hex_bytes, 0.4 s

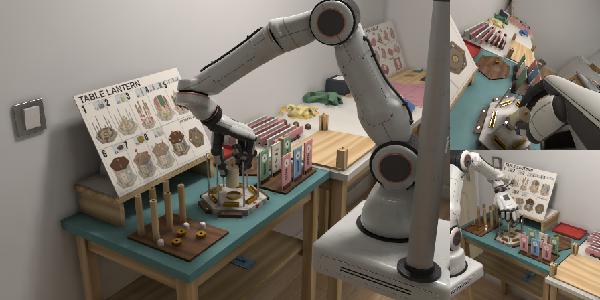R 2 609 1450, -2 100 3, 84 0 54, 33, tips 21 37 176, 33 91 178, 9 92 178, -13 56 87, -28 55 79. Base. Camera 720, -1 35 94, 100 3 0

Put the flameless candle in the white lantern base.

7F980B8F0800800800DE0800800800800800800800800800800800800800800800800800800
